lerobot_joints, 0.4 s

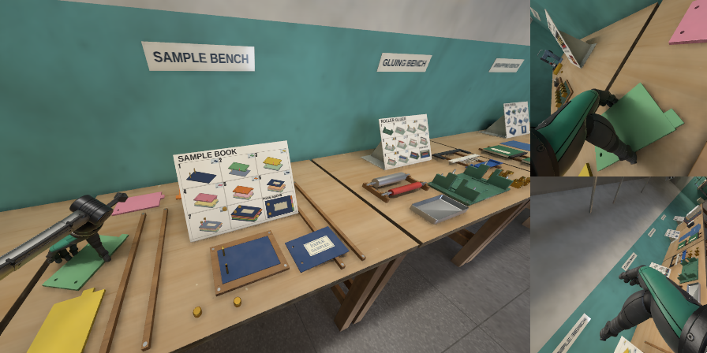R joints 45 78 66 144 81 -104 123, 202 -319 1459, 90 44 8, 41 -89 20, 96, tips 15 -12 123, 21 106 124, 4 106 125, -13 107 122, -28 104 102. L joints 51 53 -49 75 27 -95 90, 529 493 833, -11 4 -99, -19 -98 -2, 96, tips 14 12 123, 21 -103 124, 4 -103 125, -12 -114 117, -28 -111 98. Torso joints 262. Base. Camera 139 -10 1338, 85 -9 -53, -10 -100 1
{"right_j1.pos": 45.1, "right_j2.pos": 77.7, "right_j3.pos": 65.8, "right_j4.pos": 143.8, "right_j5.pos": 81.3, "right_j6.pos": -104.0, "right_j7.pos": 122.8, "right_grip.pos": 100, "right_thumb_x.pos": 15.0, "right_thumb_y.pos": -12.0, "right_thumb_z.pos": 123.1, "right_index_x.pos": 21.1, "right_index_y.pos": 105.6, "right_index_z.pos": 124.2, "right_middle_x.pos": 4.0, "right_middle_y.pos": 106.3, "right_middle_z.pos": 125.3, "right_ring_x.pos": -12.5, "right_ring_y.pos": 106.7, "right_ring_z.pos": 121.6, "right_little_x.pos": -28.1, "right_little_y.pos": 104.4, "right_little_z.pos": 102.2, "left_j1.pos": 51.4, "left_j2.pos": 52.6, "left_j3.pos": -48.6, "left_j4.pos": 75.4, "left_j5.pos": 27.1, "left_j6.pos": -94.8, "left_j7.pos": 90.4, "left_grip.pos": 100, "left_thumb_x.pos": 14.1, "left_thumb_y.pos": 11.7, "left_thumb_z.pos": 123.1, "left_index_x.pos": 21.1, "left_index_y.pos": -102.9, "left_index_z.pos": 123.8, "left_middle_x.pos": 3.5, "left_middle_y.pos": -103.5, "left_middle_z.pos": 124.9, "left_ring_x.pos": -12.5, "left_ring_y.pos": -114.2, "left_ring_z.pos": 117.3, "left_little_x.pos": -28.2, "left_little_y.pos": -110.7, "left_little_z.pos": 97.7, "t1.pos": 261.7, "forward.pos": 0.0, "left.pos": 0.0, "turn_left.pos": 0.0}

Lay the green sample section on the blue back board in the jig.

{"right_j1.pos": 45.1, "right_j2.pos": 77.7, "right_j3.pos": 65.8, "right_j4.pos": 143.8, "right_j5.pos": 81.3, "right_j6.pos": -104.0, "right_j7.pos": 122.8, "right_grip.pos": 100, "right_thumb_x.pos": 14.9, "right_thumb_y.pos": -12.0, "right_thumb_z.pos": 123.1, "right_index_x.pos": 21.1, "right_index_y.pos": 105.6, "right_index_z.pos": 124.2, "right_middle_x.pos": 3.9, "right_middle_y.pos": 106.3, "right_middle_z.pos": 125.3, "right_ring_x.pos": -12.6, "right_ring_y.pos": 106.7, "right_ring_z.pos": 121.6, "right_little_x.pos": -28.2, "right_little_y.pos": 104.3, "right_little_z.pos": 102.2, "left_j1.pos": 52.2, "left_j2.pos": 53.6, "left_j3.pos": -48.0, "left_j4.pos": 77.4, "left_j5.pos": 27.3, "left_j6.pos": -96.8, "left_j7.pos": 89.7, "left_grip.pos": 88, "left_thumb_x.pos": 12.8, "left_thumb_y.pos": -12.3, "left_thumb_z.pos": 127.3, "left_index_x.pos": 21.0, "left_index_y.pos": -90.6, "left_index_z.pos": 126.0, "left_middle_x.pos": 3.6, "left_middle_y.pos": -95.9, "left_middle_z.pos": 125.7, "left_ring_x.pos": -12.5, "left_ring_y.pos": -113.9, "left_ring_z.pos": 117.5, "left_little_x.pos": -28.2, "left_little_y.pos": -110.7, "left_little_z.pos": 97.6, "t1.pos": 261.8, "forward.pos": 0.0, "left.pos": 0.0, "turn_left.pos": 0.0}
